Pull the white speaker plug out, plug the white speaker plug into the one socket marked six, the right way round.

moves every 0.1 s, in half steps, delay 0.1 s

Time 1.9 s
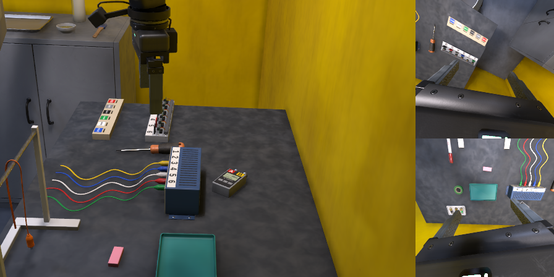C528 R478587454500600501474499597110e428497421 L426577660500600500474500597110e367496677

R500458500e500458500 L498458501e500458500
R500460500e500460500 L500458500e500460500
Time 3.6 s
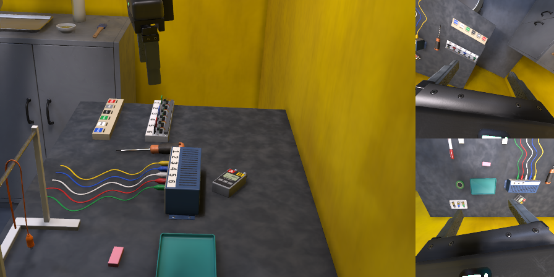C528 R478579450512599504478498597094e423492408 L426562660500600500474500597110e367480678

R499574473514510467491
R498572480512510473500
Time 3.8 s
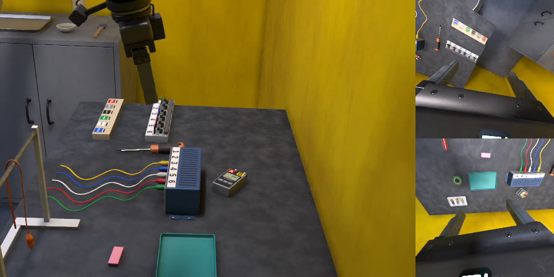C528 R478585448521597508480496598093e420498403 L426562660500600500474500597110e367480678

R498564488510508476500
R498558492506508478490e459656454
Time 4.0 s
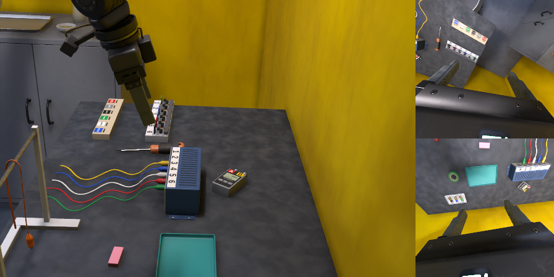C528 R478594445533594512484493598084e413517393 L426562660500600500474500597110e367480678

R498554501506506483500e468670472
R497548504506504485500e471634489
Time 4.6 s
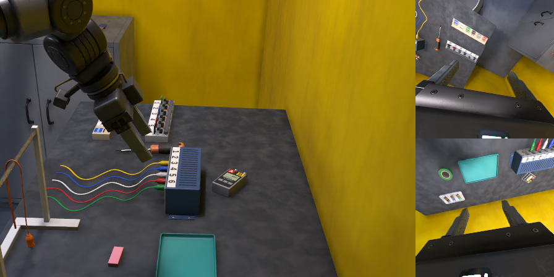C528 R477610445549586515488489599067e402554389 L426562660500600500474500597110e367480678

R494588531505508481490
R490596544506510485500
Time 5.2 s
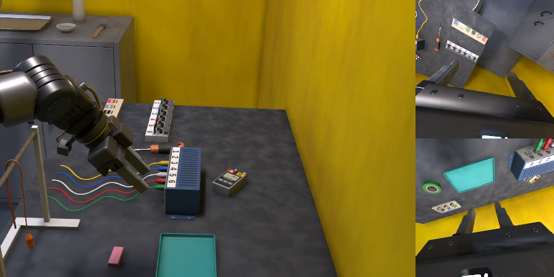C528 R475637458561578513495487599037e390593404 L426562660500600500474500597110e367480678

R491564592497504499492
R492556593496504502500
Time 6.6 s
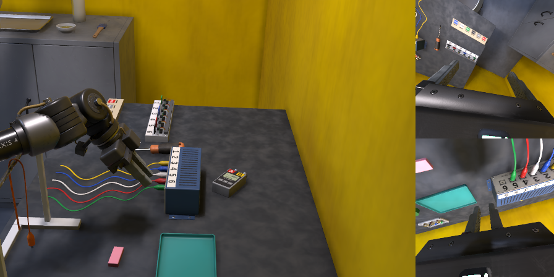C528 R473653488559580507499492600020e387616430 L426562660500600500474500597110e367480678

hold
hold
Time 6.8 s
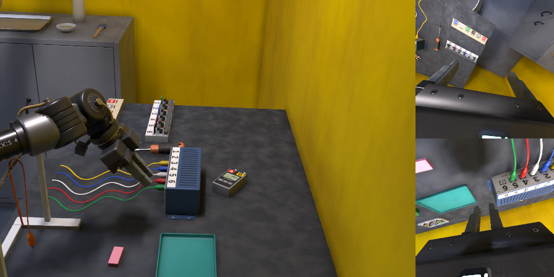C528 R473653488560580507499492600020e387616430 L426562660500600500474500597110e367480678

hold
hold
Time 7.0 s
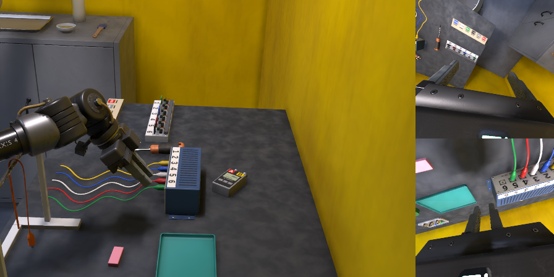C528 R473653488560580507499492600020e387616430 L426562660500600500474500597110e367480678

hold
hold
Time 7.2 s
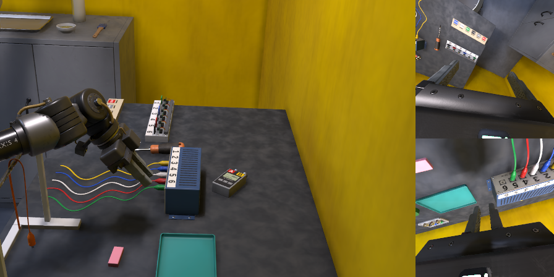C528 R473653488560580507499492600020e387616430 L426562660500600500474500597110e367480678

hold
hold
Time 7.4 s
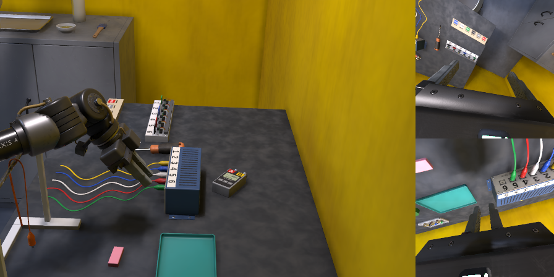C528 R473653488560580507499492600020e387616430 L426562660500600500474500597110e367480678

hold
hold
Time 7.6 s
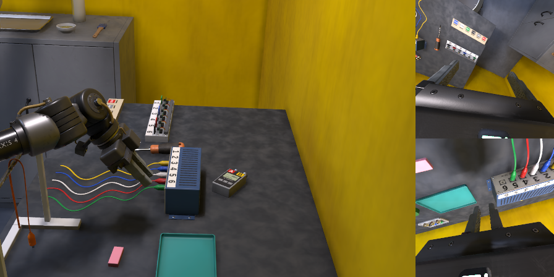C528 R473653488560580507499492600020e387616430 L426562660500600500474500597110e367480678

hold
hold
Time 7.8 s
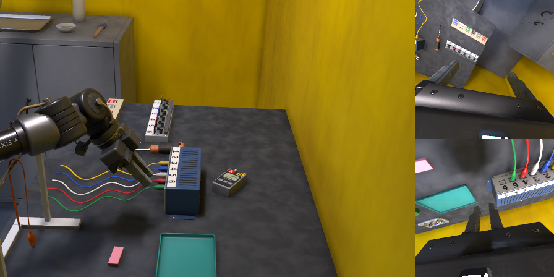C528 R473653488560580507499492600020e387616430 L426562660500600500474500597110e367480678

hold
hold
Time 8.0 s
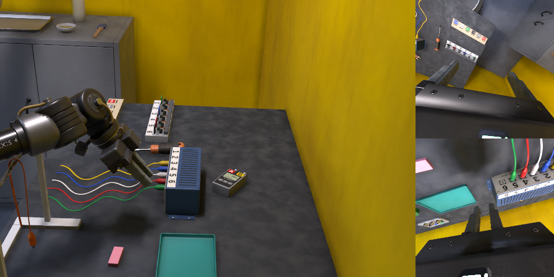C528 R473653488560580507499492600020e387616430 L426562660500600500474500597110e367480678

Re518486483
Re544466460
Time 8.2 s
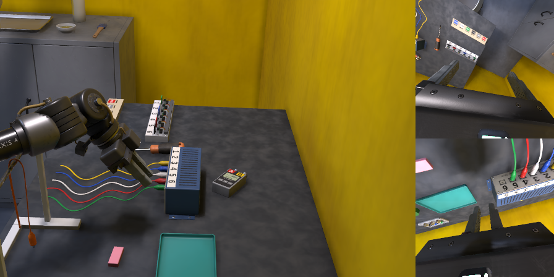C528 R473653488559580507500492600020e389615429 L426562660500600500474500597110e367480678

Re561450448
Re562446452
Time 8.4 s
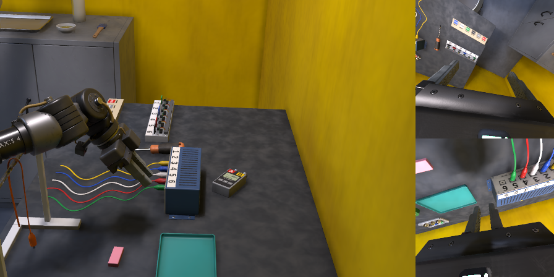C528 R473653487560580507500492600020e395610423 L426562660500600500474500597110e367480678

Re564446458
Re563448465
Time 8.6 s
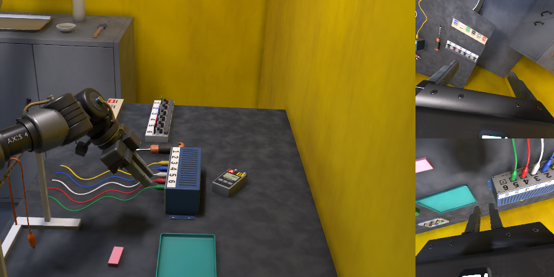C528 R473653487560580507500492600020e402605418 L426562660500600500474500597110e367480678

Re561448473
Re559448479
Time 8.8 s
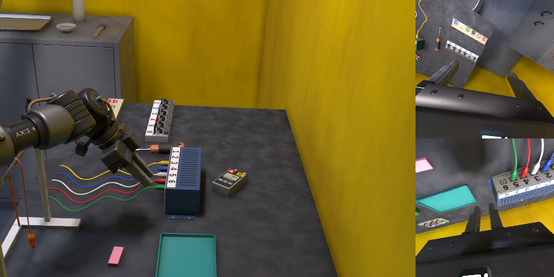C528 R473653488560580507500492600020e408599415 L426562660500600500474500597110e367480678

Re558450484
Re553454489
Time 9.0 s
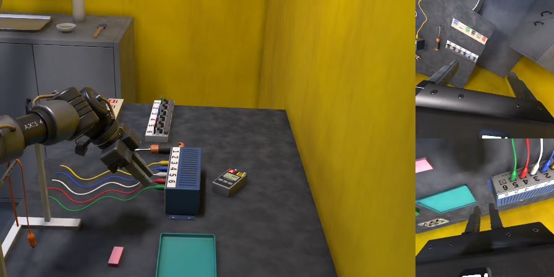C528 R473653488560580507500492600020e414594414 L426562660500600500474500597110e367480678

R499502498e551454493
Re548456496
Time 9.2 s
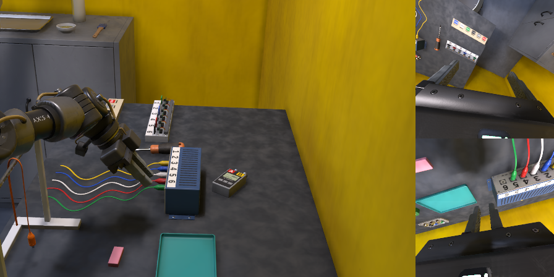C528 R473653488560580507499492600020e419589413 L426562660500600500474500597110e367480678

Re547458499
Re545460503
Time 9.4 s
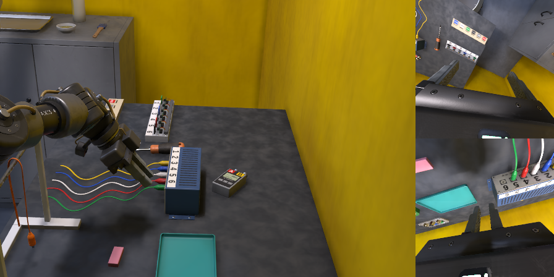C528 R473653487560580507499492600020e422587413 L426562660500600500474500597110e367480678

Re544460505
Re543460508
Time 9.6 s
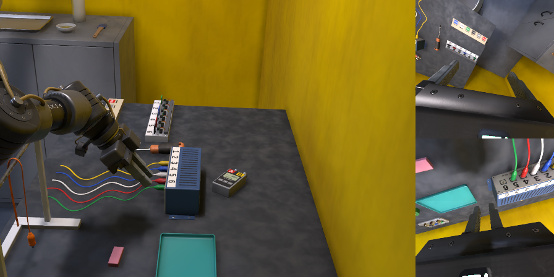C528 R473653488560580507499492600020e429581413 L426562660500600500474500597110e367480678

Re543462511
Re530472509
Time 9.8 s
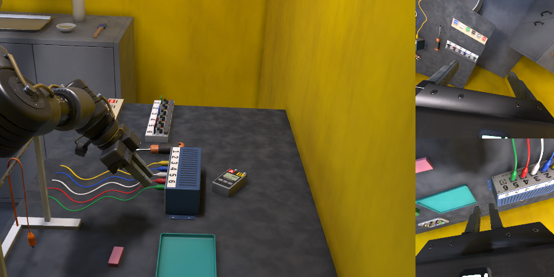C528 R473653487560580507499492600020e433576414 L426562660500600500474500597110e367480678

hold
hold
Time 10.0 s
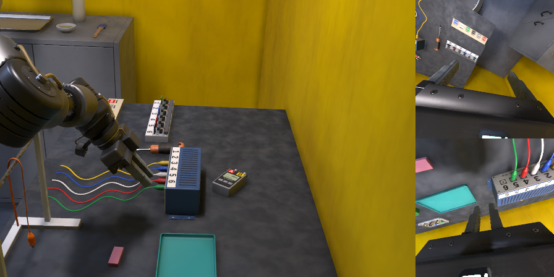C528 R473653488560580507499492600020e435575415 L426562660500600500474500597110e367480678

hold
hold
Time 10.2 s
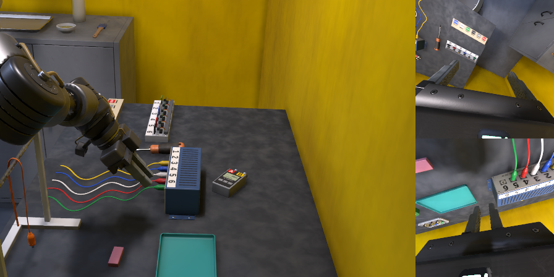C528 R473653487559580507499492600020e435575415 L426562660500600500474500597110e367480678

R500504512
R502510529498500501500
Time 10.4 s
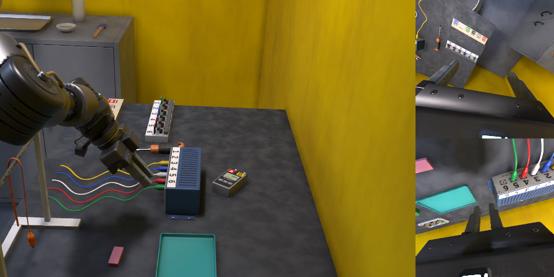C528 R473654488559580507499492600020e435575415 L426562660500600500474500597110e367480678

R503518551496500502500
R504526569495502503500e532562583
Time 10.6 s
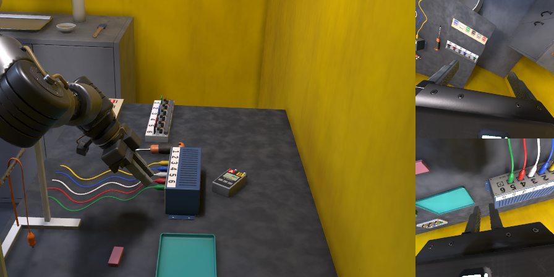C528 R473655493559581506499493600020e438579420 L426562660500600500474500597110e367480678

R502530579495502503500e524576601
R503530583493500504500e511582606
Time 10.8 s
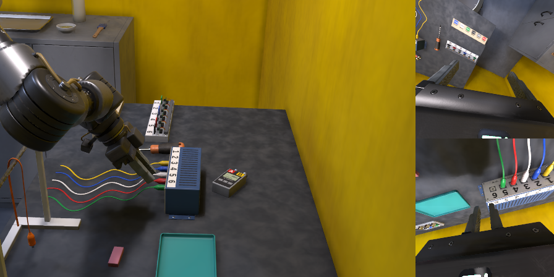C528 R474658502558581505500494600020e441587431 L426562660500600500474500597110e367480678

R502532581493500504500e493582602
R502530581495502503500e481578597
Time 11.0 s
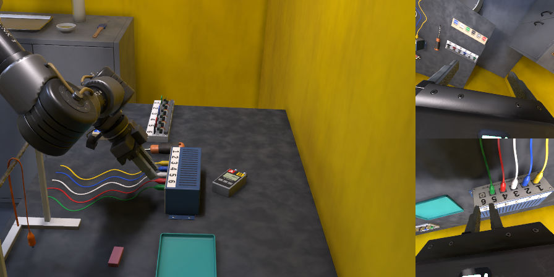C528 R474661510557582503500497600020e441595441 L426562660500600500474500597110e367480678

R500530575494502501500e482560588
R501526568e493534575
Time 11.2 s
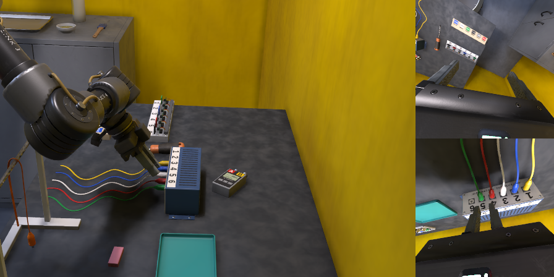C528 R475665518556583501501499600020e439602451 L426562660500600500474500597110e367480678

R500516550498500501500e504516553
R500508532e505506534
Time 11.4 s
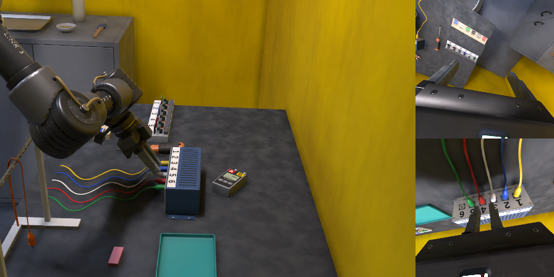C528 R475667524556583500501500600020e439604457 L426562660500600500474500597110e367480678

R501504518500500500500e503500519
R500504512
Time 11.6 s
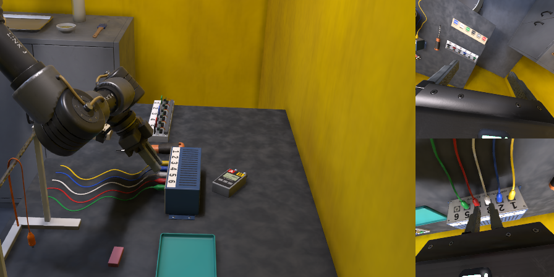C528 R475667527556583500501500600020e440604459 L426562660500600500474500597110e367480678

hold
R499500503
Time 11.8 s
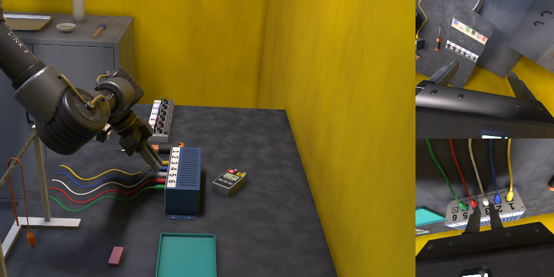C528 R475668527556583500501500600020e440604460 L426562660500600500474500597110e367480678

hold
hold
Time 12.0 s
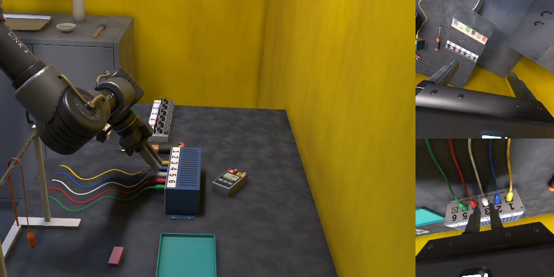C528 R475668527556583500501500600020e440604460 L426562660500600500474500597110e367480678

hold
hold
R501508502
